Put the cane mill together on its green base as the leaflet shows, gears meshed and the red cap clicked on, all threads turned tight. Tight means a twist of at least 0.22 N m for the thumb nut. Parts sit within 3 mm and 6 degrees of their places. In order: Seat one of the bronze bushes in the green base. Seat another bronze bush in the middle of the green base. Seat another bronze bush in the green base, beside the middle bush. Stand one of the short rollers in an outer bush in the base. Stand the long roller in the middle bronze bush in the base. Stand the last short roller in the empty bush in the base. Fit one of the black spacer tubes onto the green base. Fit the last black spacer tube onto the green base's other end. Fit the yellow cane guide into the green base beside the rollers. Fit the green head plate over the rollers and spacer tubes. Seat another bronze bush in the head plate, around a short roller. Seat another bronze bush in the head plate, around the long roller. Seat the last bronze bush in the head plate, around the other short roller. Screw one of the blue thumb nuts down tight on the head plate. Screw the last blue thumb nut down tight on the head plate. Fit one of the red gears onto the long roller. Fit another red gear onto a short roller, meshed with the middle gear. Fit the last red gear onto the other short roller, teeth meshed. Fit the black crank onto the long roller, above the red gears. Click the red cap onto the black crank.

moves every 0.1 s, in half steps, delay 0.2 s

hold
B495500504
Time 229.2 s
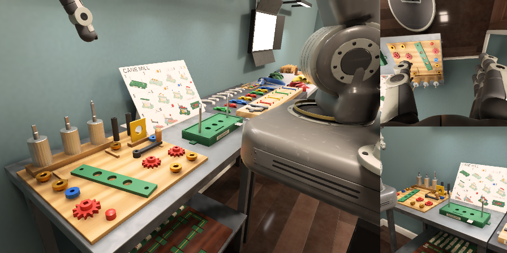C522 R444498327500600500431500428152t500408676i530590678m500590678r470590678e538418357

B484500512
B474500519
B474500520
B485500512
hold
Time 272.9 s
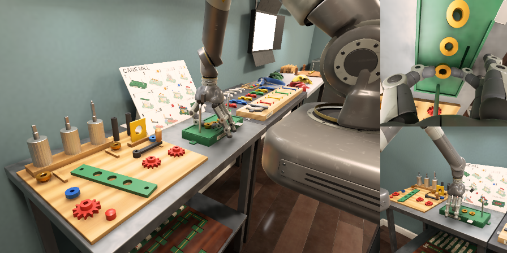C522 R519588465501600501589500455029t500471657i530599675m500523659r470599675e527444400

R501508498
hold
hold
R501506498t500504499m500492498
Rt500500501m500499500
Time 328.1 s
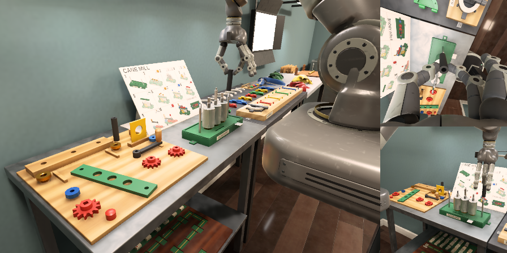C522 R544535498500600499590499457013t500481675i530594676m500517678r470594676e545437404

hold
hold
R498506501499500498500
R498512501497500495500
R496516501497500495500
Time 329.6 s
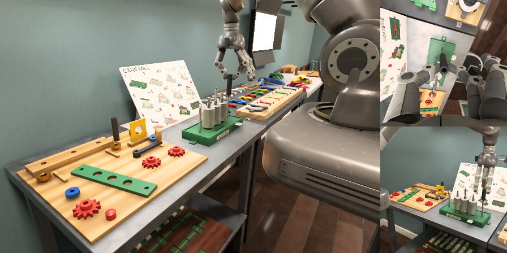C522 R544540498504600498590496457013t500481674i530594676m500518677r470594676e542440406

hold
R499522498
R499526498
R498526499
R500526500
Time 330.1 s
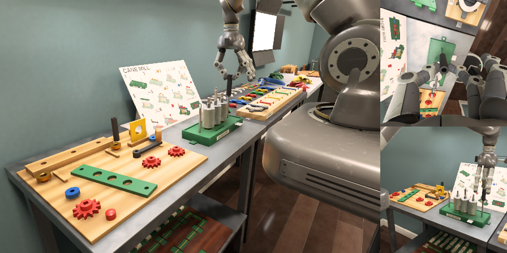C522 R544541498504600498590496457013t500481674i530594676m500518677r470594676e542440406

hold
R499518498
R499516498
hold
hold
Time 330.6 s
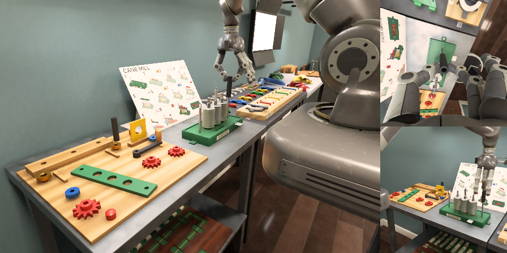C522 R544542499504600498590496457013t500481674i530594676m500518677r470594676e542441407

R498522499
R498530499
R501536498
R501536498
R498538499
R498544499
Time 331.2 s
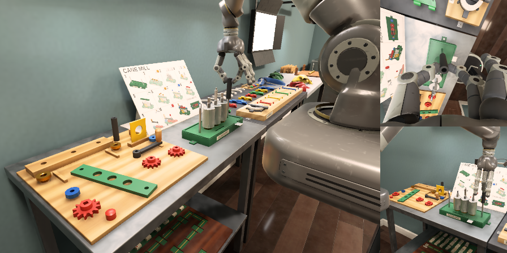C522 R544545499504600498590496457013t500481674i530594676m500518677r470594676e542441408

R499554498
R499562498
R499566498
R501568498
R501568498
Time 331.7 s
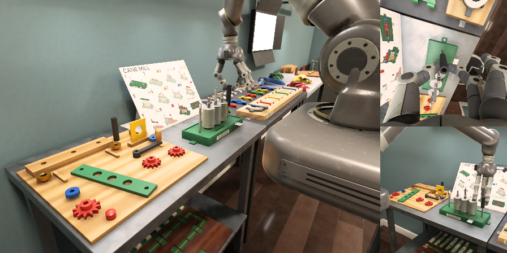C522 R544553499504600498590496457013t500481674i530594676m500518677r470594676e540444410

R501566498
R501556498
R501546498
R501534498
hold
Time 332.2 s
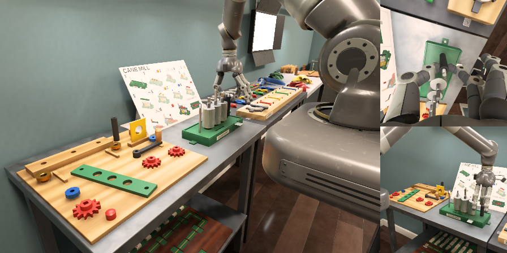C522 R544566499504600498590496457013t500481674i530594676m500518677r470594676e539449414

hold
Rt500526488m500458477
Rt500509497m500484495
Rt500499500m500500501
Rt500498500m500501500
R501514498t500497500m500502500
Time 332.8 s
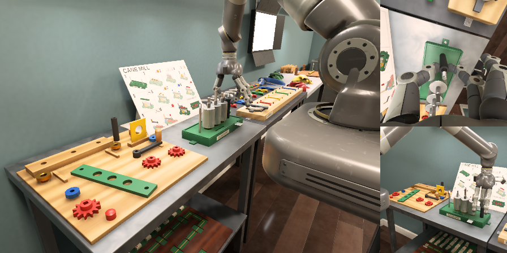C522 R544568499504600498590496457015t500480674i530594676m500519678r470594676e538450414

Rt500496500m500503499
Rt500493501i500513493m500507500r500514493
Rt500492501i500522488m500506500r500517491
Rt500496501m500504500r500520488
Ri500513492r500518488
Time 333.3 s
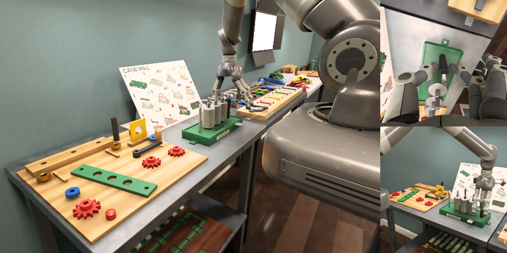C522 R544570498504600498590495457027t500474675i530600673m500524678r470601673e538451415

Ri500511492r500513490
R500490500i500509493r500508493
R500476500
R498454499i500502498r500503498
R498434499
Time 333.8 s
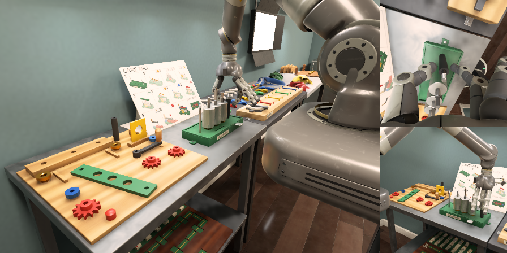C522 R544569498504600498590495457032t500471676i530623659m500527678r470622659e538450415

R494414498500498500500i500502498
R489402495500496500500i500503497
R477398487500494500500
R462404481498492499500
R443420474498490499500
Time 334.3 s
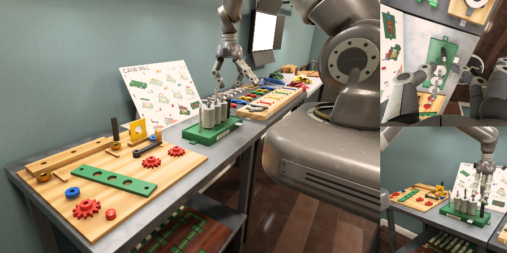C522 R542547497504600499591496459032t500471676i530622659m500527678r470625657e540442408

R425440464499488502500
R410464458499488502500
R405486455500488500500e483490470
R403506454500488500500
R403518454499490502500
